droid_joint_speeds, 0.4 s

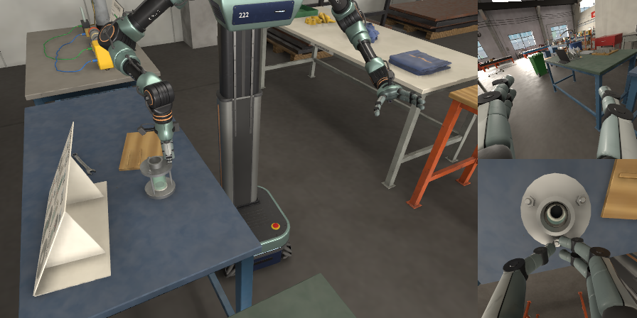R joints -26 54 114 47 -79 -154, 311 -416 134, 0 0 -100, -99 11 0, 4, tips 0 -11 145, 12 10 146, -12 10 146. L joints -31 47 95 3 30 110, 467 380 248, 91 -40 -7, -41 -87 -28, 126, tips 0 75 145, 12 -74 147, -12 -74 147. Torso joints 933. Base. Camera 1243 -519 808, -75 29 -60, 36 93 0

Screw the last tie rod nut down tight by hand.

[0.06, -0.11, -0.07, -0.07, -0.04, 1.15, 0.98, 0.000, 0.000, 0.000, 0.000, -0.004, 0.001, 0.000, 0.000, 0.000, 0.00, 0.00, 0.00, 0.00, 0.00, 0.00, 0.00, 0.000, 0.000, 0.000, 0.000, 0.000, 0.000, 0.000, 0.000, 0.000, 0.000, 0.000, 0.000, 0.000]
